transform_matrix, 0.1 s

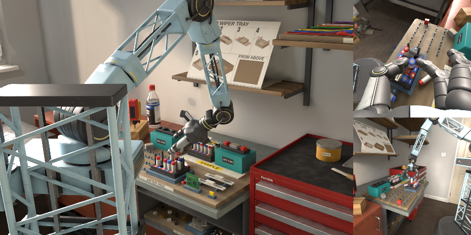R 631 -125 987, 15 75 -65, 98 -20 1, 12, tips 0 -19 175, 30 95 176, 0 16 177, -30 97 176. Base. Camera -934 -416 1633, 94 16 -31, 16 -99 -4
matrix: 0.124 0.980 0.155 0.631 0.635 -0.198 0.746 -0.125 0.762 0.005 -0.647 0.987; gripper: 0.012; thumb: 0.000 -0.019 0.175; index: 0.030 0.095 0.176; middle: 0.000 0.016 0.177; ring: -0.030 0.097 0.176
base: 0.000 0.000 0.000

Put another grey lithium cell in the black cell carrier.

matrix: 0.118 0.980 0.160 0.632 0.652 -0.198 0.732 -0.126 0.749 0.018 -0.662 0.984; gripper: 0.000; thumb: 0.000 -0.004 0.169; middle: 0.000 -0.008 0.166
